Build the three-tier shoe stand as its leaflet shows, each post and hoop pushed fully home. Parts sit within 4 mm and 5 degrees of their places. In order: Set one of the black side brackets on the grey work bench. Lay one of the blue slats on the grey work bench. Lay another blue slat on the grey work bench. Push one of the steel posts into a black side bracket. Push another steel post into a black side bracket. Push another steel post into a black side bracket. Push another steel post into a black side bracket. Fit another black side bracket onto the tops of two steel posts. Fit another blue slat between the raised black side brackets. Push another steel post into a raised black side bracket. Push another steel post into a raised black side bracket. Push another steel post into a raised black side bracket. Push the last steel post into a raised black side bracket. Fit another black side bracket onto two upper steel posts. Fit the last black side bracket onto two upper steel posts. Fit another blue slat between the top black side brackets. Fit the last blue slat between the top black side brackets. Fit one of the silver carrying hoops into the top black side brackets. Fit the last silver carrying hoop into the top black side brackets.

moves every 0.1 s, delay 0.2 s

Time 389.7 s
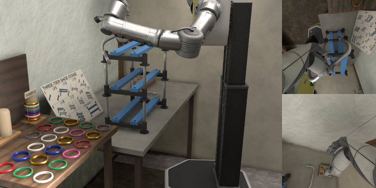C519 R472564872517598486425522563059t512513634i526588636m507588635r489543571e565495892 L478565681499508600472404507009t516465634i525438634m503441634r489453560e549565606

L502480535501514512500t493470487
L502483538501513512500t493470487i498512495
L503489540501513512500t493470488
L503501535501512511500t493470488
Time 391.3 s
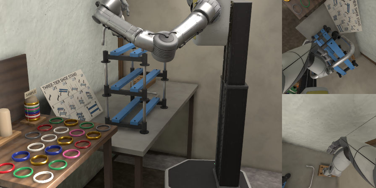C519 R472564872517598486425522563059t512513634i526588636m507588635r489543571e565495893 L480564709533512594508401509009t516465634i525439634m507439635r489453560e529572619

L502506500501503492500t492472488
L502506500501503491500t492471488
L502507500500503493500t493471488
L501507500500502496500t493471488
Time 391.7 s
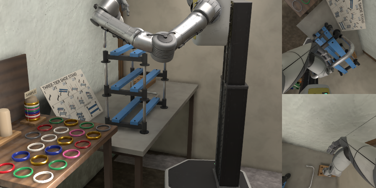C519 R472564872517598486425522563059t512513634i526588636m507588635r489543571e565495892 L481566709537507593499400508009t516464634i526439633m508439635r489453560e527573621

L502505500t493472488
Lt493471488
L502500499t493471489
L501500499t493471489i497511496
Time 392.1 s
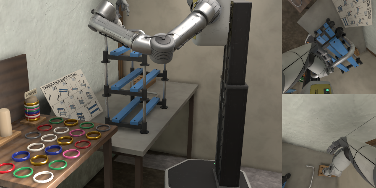C519 R472564872517598486425522563059t512513634i526588636m507588635r489543571e565495893 L481569709540505592494401508009t516464634i526439633m508439635r489453560e527575622

L501500500500500499500t493471489
L501499500t493471488i498511496
Lt493471488
L500498499498499502500t493471488
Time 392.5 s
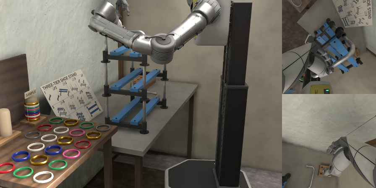C519 R472564872517598486425522563059t512513634i526588636m507588635r489543571e565495893 L481569709540505592493401508009t516465634i524440634m508439635r489453560e527575622

L500497500497499503500t493471488
Lt493471488
L501499500499500501500t493471488m498515493
Lt493471488
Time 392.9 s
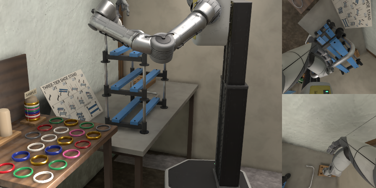C519 R472564872517598486425522563059t512513634i526588636m507588635r489543571e565495893 L481569709539508592496401511009t516464634i525439634m508439635r489453560e526573622

Lt493471488
Lt493471488m497514493
Lt493471488
Lt493471488
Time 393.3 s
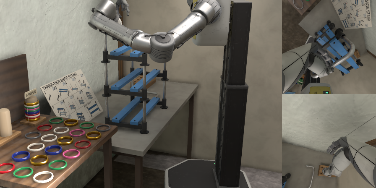C519 R472564872517598486425522563059t512513634i526588636m507588635r489543571e565495893 L480569709539509592496401511009t516464634i525439634m509439635r489453560e526573621

Lt493471488m497515492
L501499499500499501500t493471488
L502499499499499502500t493471488
L503499499499499502500t493471488m499516491
Lt493471488
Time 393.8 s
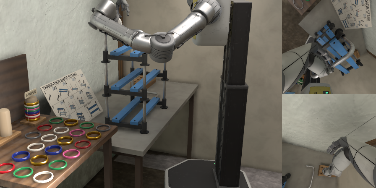C519 R472564872517598486425522563059t512513634i526588636m507588635r489543571e565495893 L480569709538510592498401512009t516464634i525439634m506439635r489453560e527573621

L501499499500500501500t493471488
Lt493471488m499515492
Lt493471488
Lt493471488
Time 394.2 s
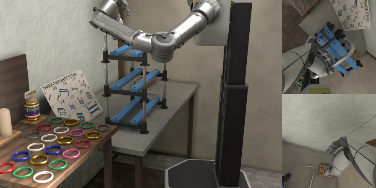C519 R472564872517598486425522563059t512513634i526588636m507588635r489543571e565495893 L481569709537511592499401512009t516464634i525439634m507439635r489453560e527573621

Lt493471488m496514493
L502498500t493471488
L503498500500499500500t493471488
L502498500t493471488m499516491
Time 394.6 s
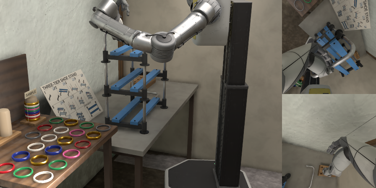C519 R472564872517598486425522563059t512513634i526588636m507588635r489543571e565495893 L481569709537511592499401512009t516464634i525439634m508439635r489453560e527573621

Lt493471488
Lt493471488m498515492
Lt493471488m496513493
Lt494471488m496514493
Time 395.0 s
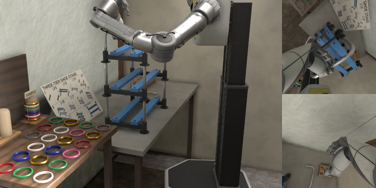C519 R472564872517598486425522563059t512513634i526588636m507588635r489543571e565495893 L481569709537511592499401512009t516465634i525440634m510439634r489453560e527572620

L502499500500500499500t494471488m498515492
L502499500499500498500t494471488
L501499499499501498500t494471488
L501499499500501498500t494471488
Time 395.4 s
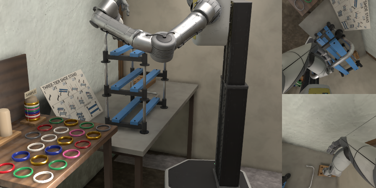C519 R472564872517598486425522563059t512513634i526588636m507588635r489543571e565495893 L481569709537511592498401513009t516464634i525439634m508439634r489453560e527572621

Lt494471488
Lt494471488
Lt494471488
Lt494471488
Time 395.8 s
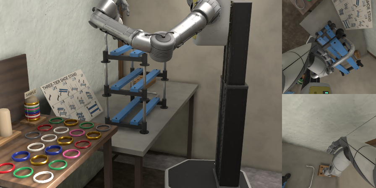C519 R472564872517598486425522563059t512513634i526588636m507588635r489543571e565495893 L481569709538510592496401513009t516464634i525439634m508439634r489453560e527572621

Lt494471488
L501499500500499501500t494471488
L500500499500499503500t494471488
L501500499500499503500t494471488
Lt494471488
L501499500501500501500t494471488
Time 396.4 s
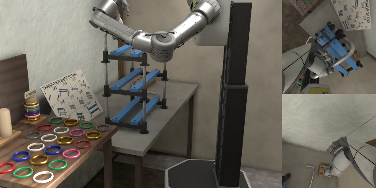C519 R472564872517598486425522563059t512513634i526588636m507588635r489543571e565495893 L481569709536512592499401513009t516464634i525439634m508439634r489453560e527572620

Lt494471488
Lt494471488
Lt494471488
Lt494472488
L502499499500500501500t494472488
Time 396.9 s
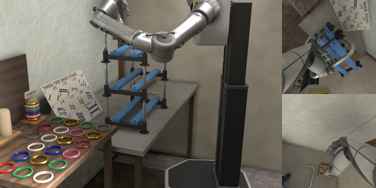C519 R472564872517598486425522563059t512513634i526588636m507588635r489543571e565495893 L480569709536511593499401512009t516464634i525439634m508439634r489453560e528573620

L502501499t494472489
L502502499500499501500t494472489
L502502500t494472489
L502502500t494471489
L501503499t494471489
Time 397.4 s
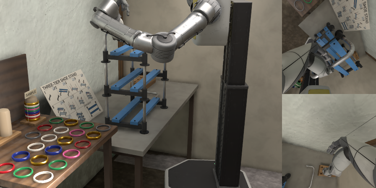C519 R472564872517598486425522563059t512513634i526588636m507588635r489543571e565495893 L481570709535512593501401512009t516465634i525439634m508439634r489453560e528573620

L501502499t494471489
Lt494471488
Lt494471488
Lt494471488
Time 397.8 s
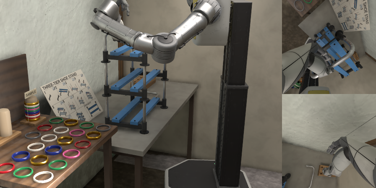C519 R472564872517598486425522563059t512513634i526588636m507588635r489543571e565495893 L481571709535512593500401512009t516465634i525439634m508439634r489453560e529574620

Lt494471489
L501501500t494472489
L501505500t494472489
L501508499t494471489
L502509499t494471489
L502509500t494471489
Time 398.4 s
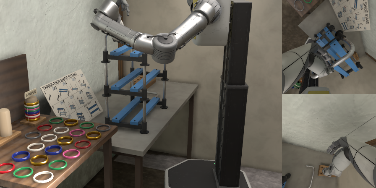C519 R472564872517598486425522563059t512513634i526588636m507588635r489543571e565495893 L481573709535512593500401512009t516465634i525439634m508439634r489453560e529575620

L501508500t494471488m497516492
L501506499t495471488
L501503499t495471488
Lt495471488m499516491
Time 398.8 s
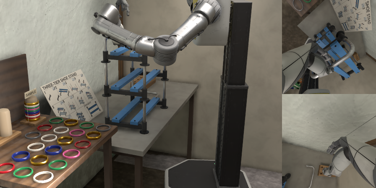C519 R472564872517598486425522563059t512513634i526588636m507588635r489543571e565495893 L481577709535511593501401512009t516465634i525439634m507439635r489453560e531576620

Lt495471488i498510495
Lt495470488
Lt497485495i499505498m499508496
Lt500499500i500500501m499500500
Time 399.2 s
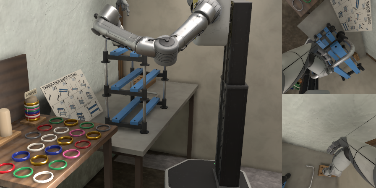C519 R472564872517598486425522563059t512513634i526588636m507588635r489543571e565495892 L481577709535512593501401512011t516467635i525440634m507440634r489453560e531576620

Lt500501500i500499501m499499500
Li500499500
Li500499500m500499500
Lt500500499i500498500m500499500
Lt500503499i500495500m500495500
Lt499506499i501490500m500490500r500502505
Lt499505500i501491501m500490501
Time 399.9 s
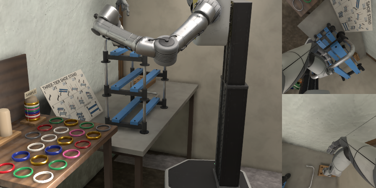C519 R472564872517598486425522563059t512513634i526588636m507588635r489543571e565495892 L481577709535512593500401512015t515468634i525438634m507438635r489453560e531576620

Lt500502500r500501506
Lt500499500r500501506
Li500499500r500501505
hold
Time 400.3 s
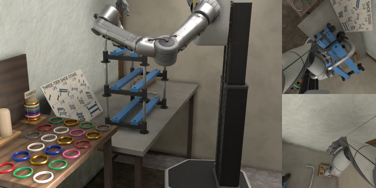C519 R472564872517598486425522563059t512513634i526588636m507588635r489543571e565495892 L481577709535512593500401512029t515473634i526428635m507427635r489455568e531576620

Lr500501502
hold
hold
R505509500501502500500t501504500i500496500m499497500 L499498492
R508521501501505500500t501507500i500493500m499493500 L496497485
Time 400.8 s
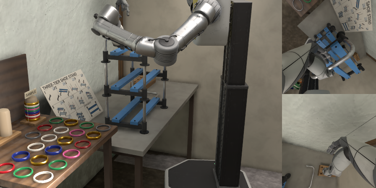C519 R472564872517598486425522563059t512513634i526588636m507588635r489543571e565495892 L481577709535512593500401512029t515472634i526427635m507427635r489457572e531576620

R511534502501507501500t502510500i500490500m500491500 L494497481
R512543503502509501500t502510500i499494500m500490500 L494497482
R513549503502511501500t500503500i499494500m500496500 L495498484
R513551503502513501500t500502500i500496500m500496500 L496498488
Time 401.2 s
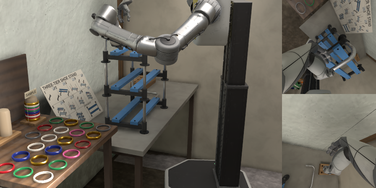C519 R476581873514598487433520572038t514524634i526578636m507577635r489543571e564498894 L478576701535512593500401512029t515472634i526427635m507427635r489457572e532574618

R513551502503514501500t500499500i500499500m500500501e480513499 L498498493
R513550502503515501500t500507499i500497499m500496499r500500499e478517499
R514550503503516501500t500500501i500499500m500499500r500500501e475517497
R515551503503516501500t499500500r500500501e471516494
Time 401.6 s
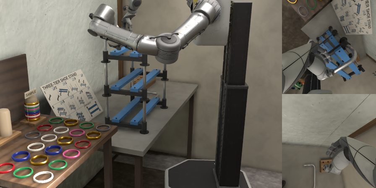C519 R480600874511599487448517584034t514525634i525575635m507576635r489543571e558504894 L477576698535512593500401512029t515472634i526427635m507427635r489457572e532573617

R515550502503517501500t500507498i500496499m500496499r500500499
R516550502503518501500t500501500i500501500m500500501r500501500
R516550503504518501500i500501500m500501500r500501500
R517549503504517501500r500500501
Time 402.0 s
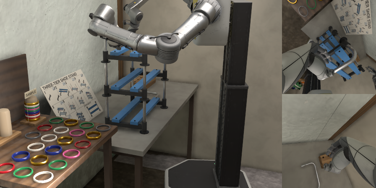C519 R486623876507599489470513595026t515530633i525572635m507572635r489543571e546511891 L477576698535512593500401512029t515472634i526427635m507427635r489457572e532573617

R518549502504517501500m500501500e470530489
R519549503503517501500e473532489
R520549503503517501500e477536490
R521548503503516501500e481539491
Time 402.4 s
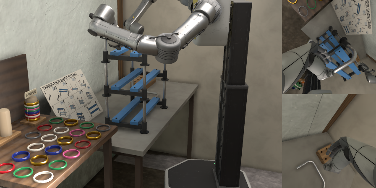C519 R493644877503600493495507600032t515527634i526574635m507575635r489544572e534524887 L477576698535512593500401512029t515472634i526427635m507427635r489457572e532573617

R520548502503515501500e482541490
R520548502503514501500e484541488
R519547502503513501500
R518545503502511501500
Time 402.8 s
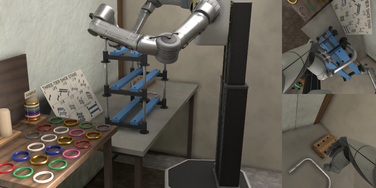C519 R502666879501600497518503598032t515527634i526574635m507575635r489544572e527541883 L477576698535512593501401512029t515472634i526427635m507427635r489457572e532573617

R516540502502509501500
R513533502501507500500
R509525501501505500500
R506518500501503501500
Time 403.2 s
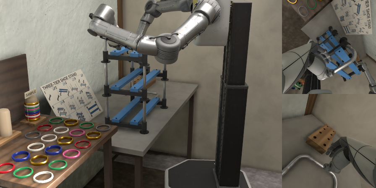C519 R508684880500600499532500595032t515527634i526574635m507575635r489544572e526556880 L477576698535512593500401512029t515472634i526427635m507427635r489457572e532573617

R503509500
R502503500
hold
hold
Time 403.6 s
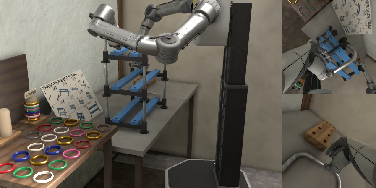C519 R509689880500600500535500594032t515527634i526574635m507575635r489544572e526561878 L477576698535512593500401512029t515472634i526427635m507427635r489457572e532573617

hold
hold
hold
R500499501
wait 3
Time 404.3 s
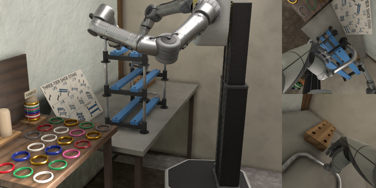C519 R509689880500600500535500594032t515527634i526574635m507575635r489544572e526561879 L477576698535512593500401512029t515472634i526427635m507427635r489457572e532574617

R502510500
R502520500
R502524499500501500500
R502524499
R502520500500500500500
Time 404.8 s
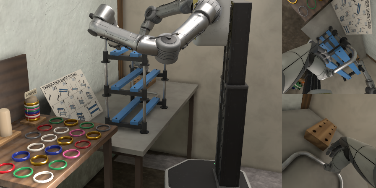C519 R510695880500600500535500594032t515527634i526574635m507575635r489544572e525567876 L477576698535512593500401512029t515472634i526427635m507427635r489457572e532573617

R502514500
R502508499
hold
Rt501504500i500497500m500496500
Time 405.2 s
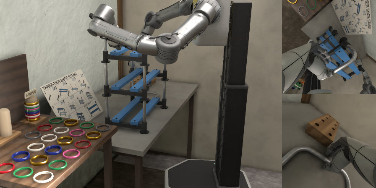C519 R510702880500600500535500593032t515527634i526574635m507575635r489544572e526573874 L477576698535512593500401512029t515472634i526427635m507427635r489457572e532573617

Rt501505500i500496500m500495500
Ri500496500m500495500
Rt501505500i500496500m500495500
Rt501505500i500496500m500495500
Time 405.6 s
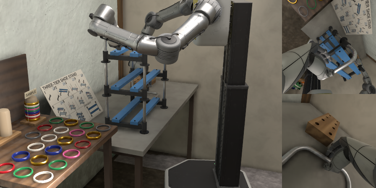C519 R510702880500600500535500594027t515529634i526571635m507571635r489544572e526573874 L477576698535511593500401512029t515472634i526427635m507427635r489457572e532574617

R501502502t501505500i500496500m500495500
Rt501506500i500495500m500495500
Rt501507500i500495500m500499500
Rt501509499i500495500m500501500
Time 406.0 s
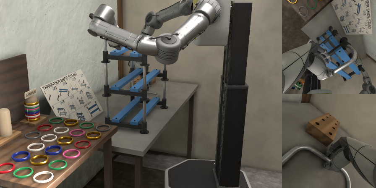C519 R510702880500600499535501594021t515529635i526566635m507565636r489544572e526573874 L477576698535511593500401512029t515472634i526427635m507427635r489457572e532574617

Rt502510499i500495500
Rt502511499i500501500
Rt501510498i499497499m500497499
Rt502521493i498491496m500491496r500500497
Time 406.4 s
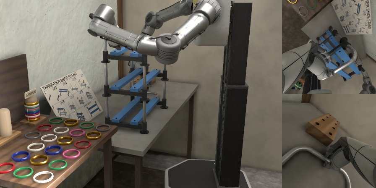C519 R510702879500600499535501594016t515532636i526562636m507566636r489544572e526573874 L477576698535511593500401512029t515472634i526427635m507427635r489457572e532574617

Rt504531487i497485494m499487494
R502499502t504534485i497483493m499487494r500500497
R502493502t504533486r500500497
R500487501t503532486r500500497
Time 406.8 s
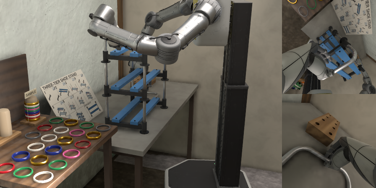C519 R510702879500600499535501594010t516536635i525561635m507562634r489544569e526573874 L477576698535511593500401512029t515472634i526427635m507427635r489457572e532574617

R500484500t503532487r500500497
R501487499t503532487i496483493r500500497
R502493500t503532487r500501497
Rt503532486r500501497
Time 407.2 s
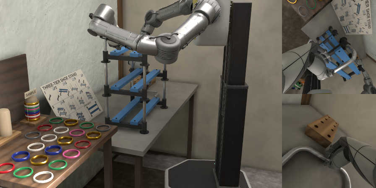C519 R510697880500600500535500594010t516536635i526561635m507562634r489544565e526569876 L477576698535512593500401512029t515472634i526427635m507427635r489457572e532573617

R501499500t503532486
Rt503532486r500501498
R503493498499502499500t503532486
R509483496499504496500t503532487r500501499
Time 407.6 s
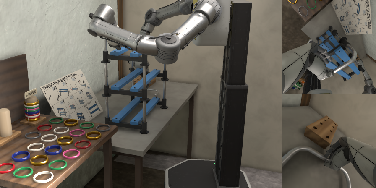C519 R510697880500600500535500594010t516536635i527561635m507562634r489545562e526568876 L477576698535512593500401512029t515472634i526427635m507427635r489457572e532573617

R516473492498507493500t503532487r499501499
R524467488497510490500t503532487
R528465485495512488500t503532487e505477511
R529467485495513487500t503532487
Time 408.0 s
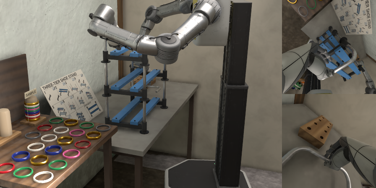C519 R517687877509600497544498590010t516536635i527561635m507562634r489546560e527561880 L477576698535512593500401512029t515472634i526427635m507427635r489457572e532573617

R527469486495514487500t503532486
R527472487495514486500t503532486
R526474487495514486500t503532486
R525475488495514486500t503532487
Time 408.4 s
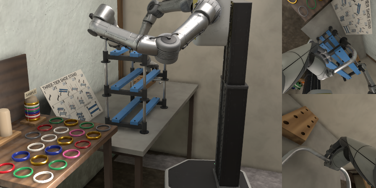C519 R529674870526596488560494579010t516536635i527561635m507562634r488546560e531553885 L477576698535512593500401512029t515472634i526427635m507427635r489457572e532573617

R524476488494514487500t503532487
R524478489494514487500t503532487
R523479489495514486500t503532487
R522479490495514486500t503532487
